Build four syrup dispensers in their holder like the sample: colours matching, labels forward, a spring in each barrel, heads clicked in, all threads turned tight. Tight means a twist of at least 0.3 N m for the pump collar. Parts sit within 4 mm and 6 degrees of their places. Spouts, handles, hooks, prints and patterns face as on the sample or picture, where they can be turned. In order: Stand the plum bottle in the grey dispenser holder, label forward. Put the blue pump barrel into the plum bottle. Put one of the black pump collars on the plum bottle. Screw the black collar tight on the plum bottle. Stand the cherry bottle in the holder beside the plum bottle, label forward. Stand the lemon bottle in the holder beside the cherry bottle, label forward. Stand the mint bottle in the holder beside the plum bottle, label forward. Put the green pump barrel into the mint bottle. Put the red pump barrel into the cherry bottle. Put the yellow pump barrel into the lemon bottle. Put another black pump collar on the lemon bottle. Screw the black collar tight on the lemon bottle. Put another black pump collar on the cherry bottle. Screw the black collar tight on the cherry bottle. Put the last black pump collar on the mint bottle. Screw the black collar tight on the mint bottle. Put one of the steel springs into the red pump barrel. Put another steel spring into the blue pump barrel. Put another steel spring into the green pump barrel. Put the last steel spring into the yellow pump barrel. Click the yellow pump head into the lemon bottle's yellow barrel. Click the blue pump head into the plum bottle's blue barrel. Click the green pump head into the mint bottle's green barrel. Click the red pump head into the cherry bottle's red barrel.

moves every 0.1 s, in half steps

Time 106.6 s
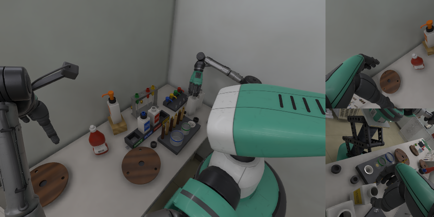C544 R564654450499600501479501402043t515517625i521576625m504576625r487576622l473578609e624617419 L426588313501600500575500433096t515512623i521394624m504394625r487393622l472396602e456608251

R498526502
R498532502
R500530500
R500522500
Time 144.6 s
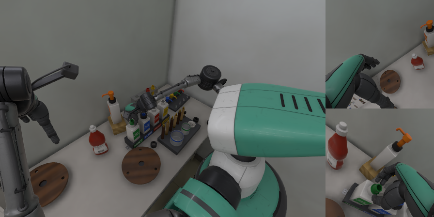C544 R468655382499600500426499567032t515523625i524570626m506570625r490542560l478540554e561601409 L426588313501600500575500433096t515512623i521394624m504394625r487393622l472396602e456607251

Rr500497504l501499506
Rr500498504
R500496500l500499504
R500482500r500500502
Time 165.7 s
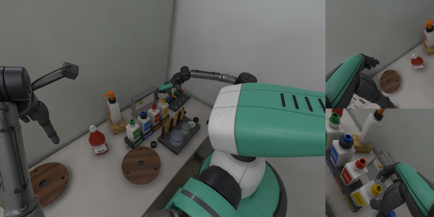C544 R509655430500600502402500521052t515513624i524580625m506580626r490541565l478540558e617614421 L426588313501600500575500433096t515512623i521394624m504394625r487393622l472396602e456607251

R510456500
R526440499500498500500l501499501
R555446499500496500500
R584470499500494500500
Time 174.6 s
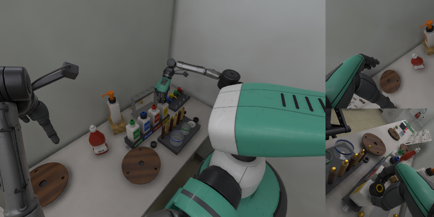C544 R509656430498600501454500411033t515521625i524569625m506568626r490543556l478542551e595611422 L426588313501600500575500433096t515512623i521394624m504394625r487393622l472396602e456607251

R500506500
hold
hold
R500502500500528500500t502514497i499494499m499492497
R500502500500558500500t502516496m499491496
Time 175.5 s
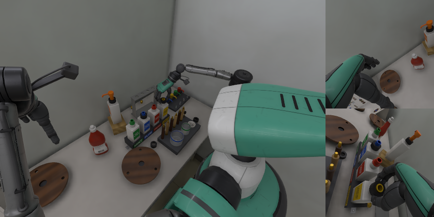C544 R509657430499600502407500464032t515521624i524568625m506568625r490543556l478542551e612610422 L426588313501600500575500433096t515512623i521394624m504394625r487393622l472396602e456607251

R500502502500596502500
R500502502500594500500
R500502500500594500500
R500502502500594500500
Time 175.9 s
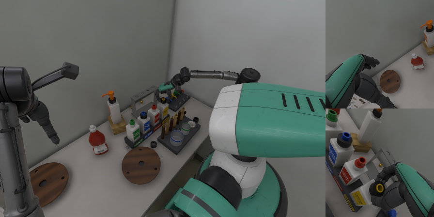C544 R509657430500600502405499531032t515521624i524568625m506568625r490543556l478542551e617606420 L426588313501600500575500433096t515512623i521394624m504394625r487393622l472396602e456607250

R500502502500596500500e465474501
R502502502500602500500
R502502502500604500500
R500502502500606500500e411466496
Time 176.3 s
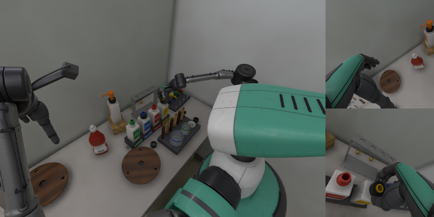C544 R509657430499600501449499586032t515521624i524568625m506568625r490543556l478542551e607601421 L426588313501600500575500433096t515512623i521394624m504394625r487393622l472396602e456607251

R502502502500606498500
R502500502502606498500
R502502502500606498500e403492483
R502502500500606498500e405492477
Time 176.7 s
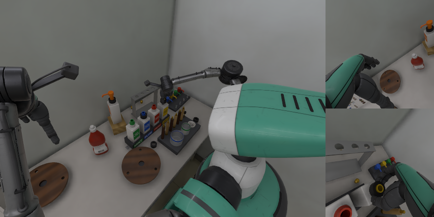C544 R510657431499600500523500597032t515521624i524568625m506568625r490543556l478542551e588597419 L426588313501600500575500433096t515512623i521394624m504394625r487393622l472396602e456607251

R502502500499606496500e414484469
R502502498497606496500e414478461
R502500498500598498500e429484464
R502500498500584500500e450500476
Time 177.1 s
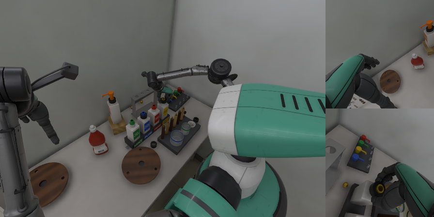C544 R510657430500600500583500556032t515521624i524568625m506568625r490543556l478542551e571594412 L426588313501600500575500433096t515512623i521394624m504394625r487393622l472396602e456607251

R502500498498562500500e468500482
R502500500498532498500
R500500500
R500502500500500500500
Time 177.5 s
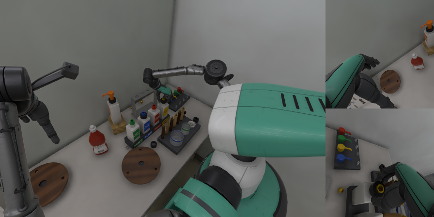C544 R510657430500600499595500530032t515521624i524568625m506568625r490543556l478542551e567594410 L426588313501600500575500433096t515512623i521394624m504394625r487393622l472396602e456607251

hold
R500500500
R500500500500498500500t501509498i499497499m500495498
R500500500500494500500t500501500i500499500m500499500
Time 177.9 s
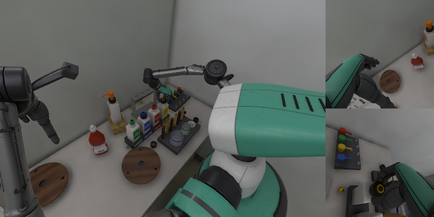C544 R510657430500600499595500532033t515520624i524568625m506568625r490543556l478542551e567594410 L426588313501600500575500433096t515512623i521394624m504394625r487393622l472396602e456607251

R500500500500480500500t500499500i500501500m500501500
R500500500500456500500t500499500i500502500m500502500
R502500500500432500500t500499500i500502500m500502500
R502500500500412500500t500498500i500503500m500503500e552476514
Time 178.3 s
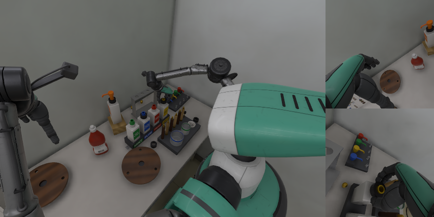C544 R510658430500600499577500564037t515518625i524570625m506570625r490543556l478542551e571591411 L426588313501600500575500433096t515512623i521394624m504394625r487393622l472396602e456607251

R502498500500400500500t500495500i500506500m500507500r500498502l500499501
R502498500500394500500i500506500r500498506l501498505e579480518
R500498500500394502500t500498500r500500505l500499504
R500500500498394502500t500502500m500502500r500500503l500499503
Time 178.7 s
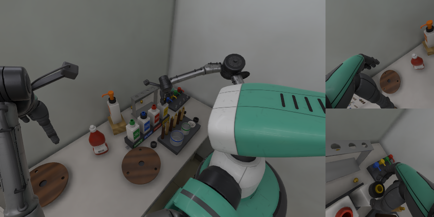C544 R510657430500600500510500600048t515514625i524577625m506577625r490541561l478540555e587588415 L426588313501600500575500433096t515512623i521394624m504394625r487393622l472396602e456607251

R500500498498394500500r500500502l500500502
R500498500500394500500i500501500r500500502
R500500500500394502500r500500502l501500502
R500500502498394502500r500500502
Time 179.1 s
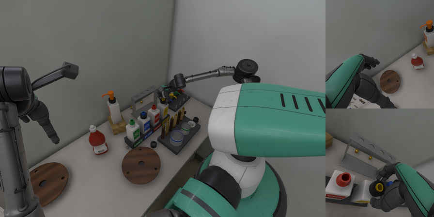C544 R510657430500600501437500578046t515516625i524577625m506578625r490541563l478540557e608595419 L426588313501600500575500433096t515512623i521394624m504394625r487393622l472396602e456607251

R502500502498398500500r500500502l500500502
R501500504498404502500
R499500504498410502500r500499501
R498500502498412502500r500499501
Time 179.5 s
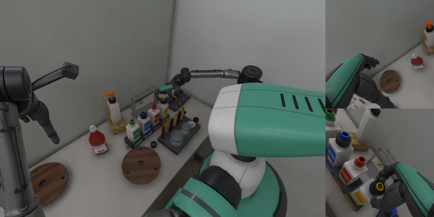C544 R510657430500600501404500527046t515516625i524578625m506578625r490541565l478540559e618603419 L426588313501600500575500433096t515512623i521394624m504394625r487393622l472396602e456607251

R498500502498412500500l501499501e486536511
R500500502498408500500
R500502502498400500500
R498496500498404500500
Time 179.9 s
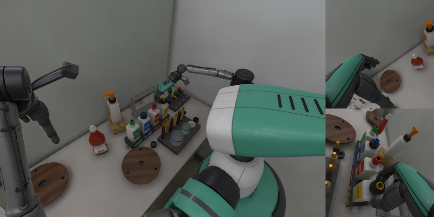C544 R510657431500600501408500460046t515516625i524578625m506578625r490540566l479539560e612609422 L426588314501600500575500433096t515512623i521394624m504394625r487393622l472396602e456608251

R498498498498416500500
R500498498500444500500
R500500500500476500500
R502500500500494500500
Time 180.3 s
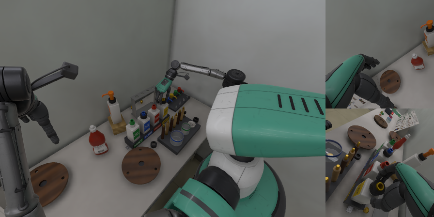C544 R510657430500600500433500426046t515516625i524578625m506578625r490540566l479539560e602611423 L426588313501600500575500433096t515512623i521394624m504394625r487393622l472396602e456608251

hold
Rt500501500
R500500500500502500500t500505500i500496500m500495500
hold
R500500500500504500500t500505500i500496500m500495500
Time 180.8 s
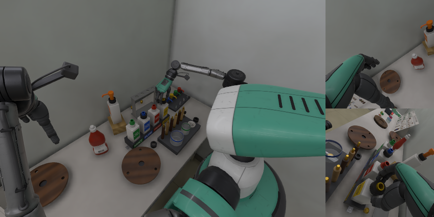C544 R510657430500600500432500426040t515519625i524575625m506574625r490540566l479539560e602611423 L426588313501600500575500433096t515512623i521394624m504394625r487393622l472396602e456608251

Rt500505500i500496500m500495500
R500498500500504500500t500504500i500496500m500495500
R500500500500504500500t500499500i500496500m501500500
R502500502500518500500t500505499i499499500m500498499
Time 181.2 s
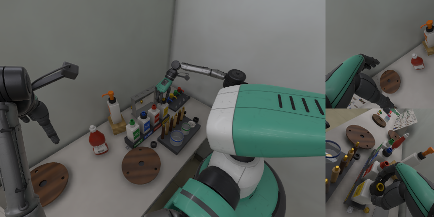C544 R510657430500600500430500428035t515521625i524571625m506571626r490540566l479539560e602611423 L426588313501600500575500433096t515512623i521394624m504394625r487393622l472396602e456608251

R502500502500538500500t501512497i499497499m500496498r500500498l500500498
R504500501502564500500t501516497i499496499m500494498r500500497l501500497e554490495
R504500499502588500500t502511498r500500497
R504500497500598502500t502511498i499494499m500493498r500500497l501501497
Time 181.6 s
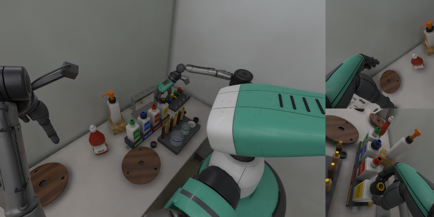C544 R510657431500600501407500465033t515524624i524572625m506572625r490540563l479539557e613610422 L426588313501600500575500433096t515512623i521394624m504394625r487393622l472396602e456607251

R502500498500594502500t502512497m499492498r500500497e545484491
R502500498500592500500t502515497i499492499m499491498r500500497l500500498
R500500498500592500500r500500497l500500498
R500500498500592500500l500500498e485478499
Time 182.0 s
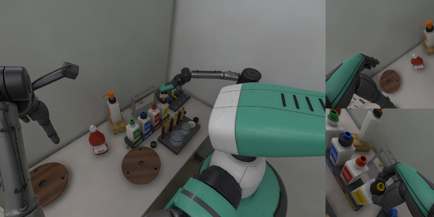C544 R510657430499600500405499531032t515524624i524572625m506571625r490540560l479539554e619606420 L426588313501600500575500433096t515512623i521394624m504394625r487393622l472396602e456607251

R502500498500596500500t502515496r500501497l500501498
R502500500500602500500
R500500500500606500500e425464501
R498500498500606498500r500501499l500501499
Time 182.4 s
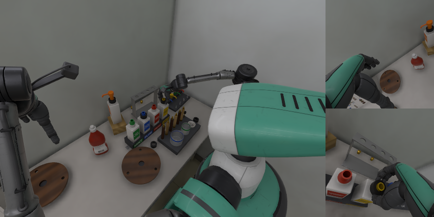C544 R510657429498600500449499586032t515524624i524571625m506571625r490541557l479540552e609601420 L426588313501600500575500433096t515512623i521394624m504394625r487393622l472396602e456607251

R500500498502606498500
R500500498500606498500e397478487
R500500498500606498500r499501499l500501499
R498500498500606498500
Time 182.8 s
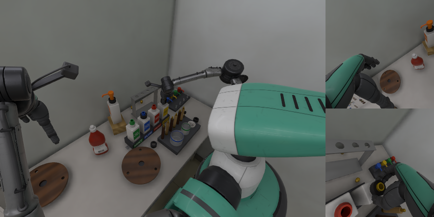C544 R510658429498600501523500597032t515524624i524571625m506571625r490542557l478541551e588596418 L426588313501600500575500433096t515512623i521394624m504394625r487393622l472396602e456607251

R498500498500606498500e408490470
R498500498500604498500e418474460
R500500498500604498500e426482460
R498500500500602500500e436502468
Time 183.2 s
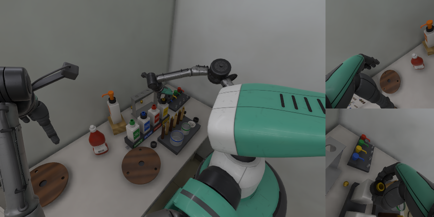C544 R510658429500600501584500554032t515524624i524571625m506571625r490542556l478542551e571594411 L426588313501600500575500433096t515512623i521394624m504394625r487393622l472396602e456608251

R498498500500590500500e452504473
R500498500500570500500
R500498500500540500500
R502498500500514500500t503510498i499495499m500494498r500501500e497500496
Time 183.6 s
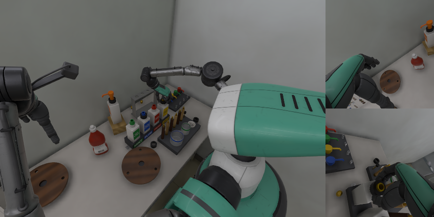C544 R509658429500600501600500506032t515524624i524571625m506571626r490542556l478542551e563596408 L426588314501600500575500433096t515512623i521394624m504394625r487393622l472396602e456607251

R502498500
hold
Rt501509498i499496499m500496498
R500498500500496500500t500503500i500499500m500499500
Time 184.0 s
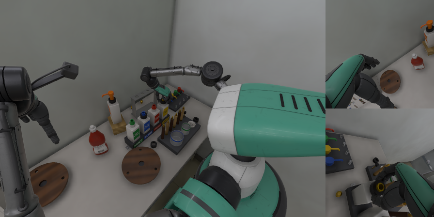C544 R509658429500600501600500505033t516523624i524571625m506571625r490543556l478542551e563595408 L426588313501600500575500433096t515512623i521394624m504394625r487393622l472396602e456607251

R500498500500488500500t499500500i500501500m500501500
R502498500500466500500t500499500i500501500m500501500
R502498500500442500500t500498500i500502500m500502500
R502498500500420500500t500498500i500502500m500502500e540468508
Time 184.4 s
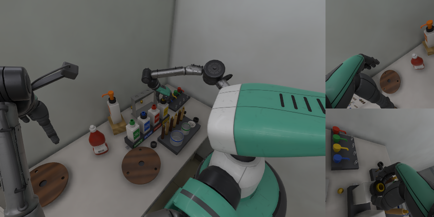C544 R509658429500600501596500529037t516521625i524573626m506573626r490543556l478542551e566593408 L426588313501600500575500433096t515512623i521394624m504394625r487393622l472396602e456607251

R502500500500404500500t500495500i500505500m500505500r500499501l500499501
R502500500498396500500i500504500r500500503e564466515
R502500500498394500500i500502500r500499504l501498505
R502498500500394500500t499499500m501501500r500497505l501499503
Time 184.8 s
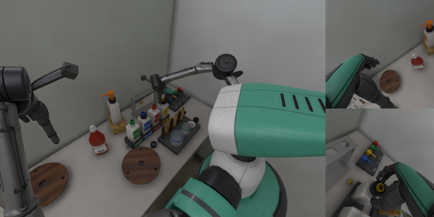C544 R509658429499600500552500586046t516517625i524578626m506577626r490542559l478541553e578586411 L426588313501600500575500433096t515512623i521394624m504394625r487393622l472396602e456607251

R502500500500396500500r500498506l501499506e594512532
R502500500500396500500
R502500500498394500500r500501503l500499504
R502498500498394500500r500500502e605548523
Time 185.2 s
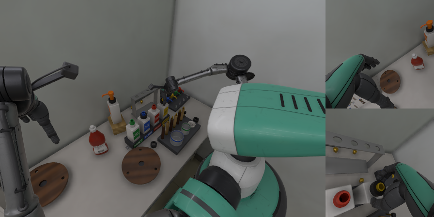C544 R510658429500600500477500597046t515516625i524577626m507578626r490540565l479539559e599590417 L426588314501600500575500433096t515512623i521394624m504394625r487393622l472396602e456607251

R502498502500396502500
R502500502500398502500
R500500502500400500500
R500500502498404500500
